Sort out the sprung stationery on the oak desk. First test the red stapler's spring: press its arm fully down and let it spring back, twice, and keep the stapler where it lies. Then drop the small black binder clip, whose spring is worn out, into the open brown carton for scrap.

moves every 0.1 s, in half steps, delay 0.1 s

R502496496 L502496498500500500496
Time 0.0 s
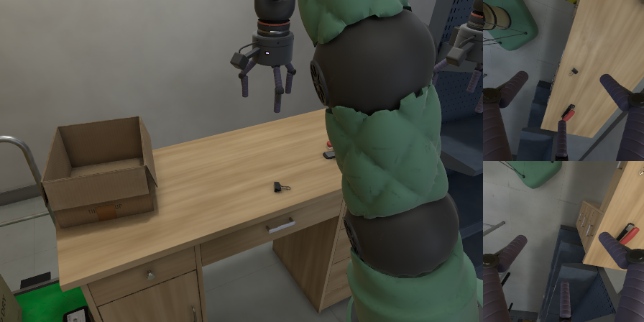C535 R615576419500600500406500533102e643492339 L517581429500600500406500533102e516485348

L506502504
L515510515502500500488
L529526533504500500500
L544540552506500500489
L559554569508500498500
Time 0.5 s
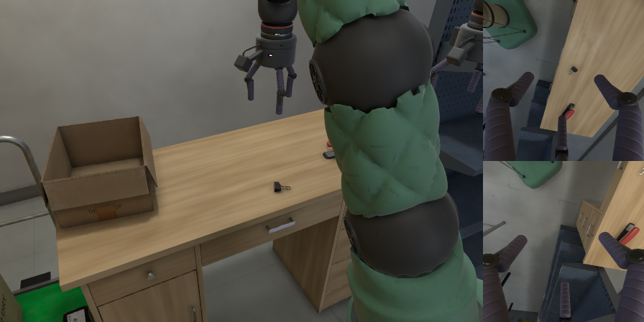C535 R615576419500600500406500533102e643492339 L520584432500600501406500533088e516485351

L568564581508500498487
L572570587510500498500
L574572589510500498487
L576572590510500498500
L576572590510500498488
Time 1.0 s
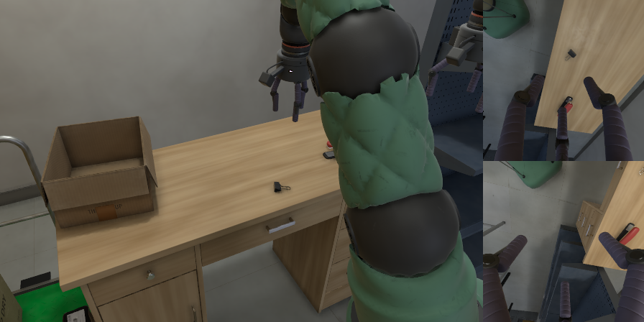C535 R615576419500600500406500533102e643492339 L534598449501600506406499533061e519493368

L576572592512500499500
L576572592512500499488
L576572592512500499500
L576572592510500498487
L576572592510500498500
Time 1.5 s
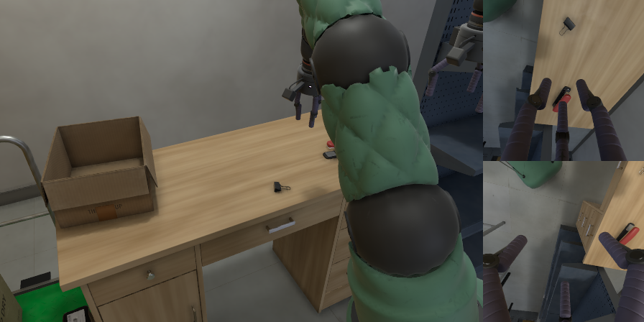C535 R615576419500600500406500533102e643492339 L549613468502599512406498533039e527505386

L576572594512500499487
L576570592512500499500
L574570591512500499488
L574570591512500499500
L574572593512500499493
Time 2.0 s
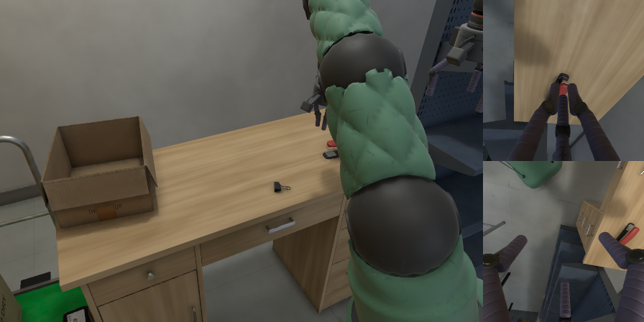C535 R615576419500600500406500533102e643492339 L565628487503598518406497533012e538523401

L572570589510500498500
L568566583510500498494
L559554571510500498500
L546540554
L529524533506500498500
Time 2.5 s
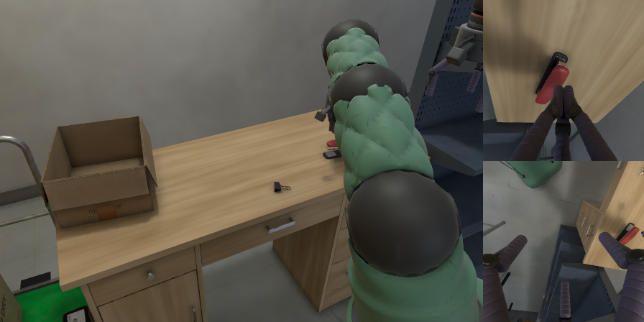C535 R615576419500600500406500533102e643492339 L579643504504597523405496532002e551546412

L515510517
hold
R500498498 L502496500
hold
hold
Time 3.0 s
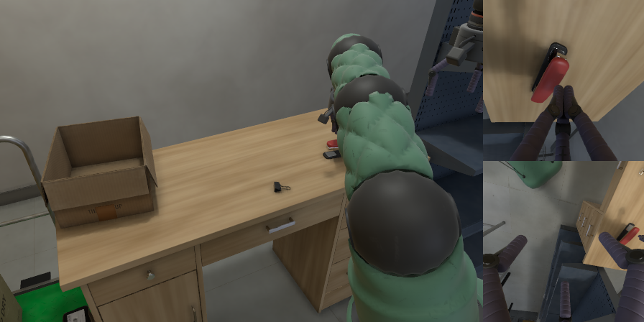C535 R615576419500600500406500533102e643492339 L581645508505597525405496532002e555554413

L500506496
L500514494
R502496496 L498524492
L498528492
L498532494
